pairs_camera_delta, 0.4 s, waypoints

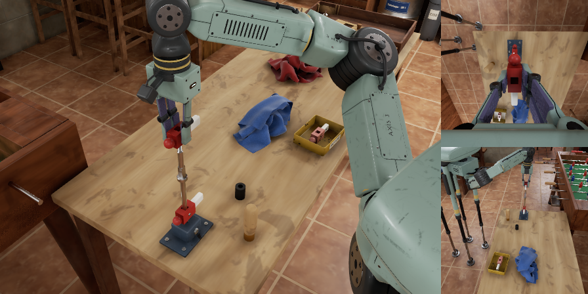R -83 -30 793, 0 77 64, -84 -35 42, 23. Base. Camera 806, 0 -77 -64

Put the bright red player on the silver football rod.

position x=+0 y=+16 z=+13 rotation rx=+0.1 ry=+0.3 rz=+0.3 grip=-23 | base forward=+0 left=+0 turn_left=+0.0
